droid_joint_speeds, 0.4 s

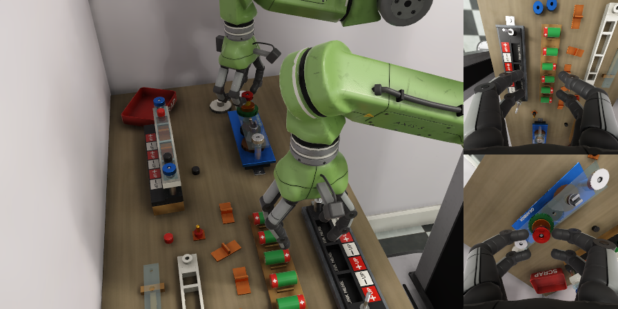R joints 9 -22 54 71 134 128 75, 438 -254 105, 0 1 -100, 64 77 0, 32, tips 18 -24 131, 18 24 131, -18 24 131, -18 -24 131. L joints -5 -28 60 77 125 141 -49, 421 166 150, -1 0 -100, 100 1 -1, 56, tips 18 36 147, 18 -36 147, -18 -36 147, -18 36 147. Torso joints 821. Base. Camera 587 585 683, -11 -74 -66, -98 17 -3

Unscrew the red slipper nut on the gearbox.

[-0.01, 0.01, 0.00, -0.01, 0.00, -0.01, -0.02, 0.80, 0.000, 0.015, 0.000, 0.000, -0.011, 0.000, 0.000, -0.011, 0.000, 0.000, 0.011, 0.000, 0.00, 0.00, -0.01, 0.00, 0.01, -0.01, 0.01, 0.55, 0.000, 0.000, 0.000, 0.000, 0.000, 0.000, 0.000, 0.000, 0.000, 0.000, 0.000, 0.000, 0.002, 0.000, 0.000, 0.000]
